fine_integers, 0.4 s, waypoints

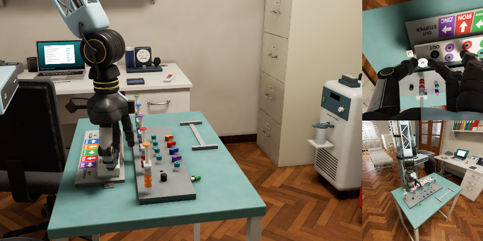R 455 -359 61, 0 0 -100, 31 95 0, 22, tips 0 -23 176, 30 98 175, 0 22 178, -30 102 174. Camera 395 -1228 466, 25 91 -34, 96 -27 -1
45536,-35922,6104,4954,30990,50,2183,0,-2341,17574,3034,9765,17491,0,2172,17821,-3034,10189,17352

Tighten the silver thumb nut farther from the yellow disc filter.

45634,-35943,6169,742,31419,-61,2542,0,-2573,17522,3034,10190,17290,0,2394,17770,-3034,10509,17216
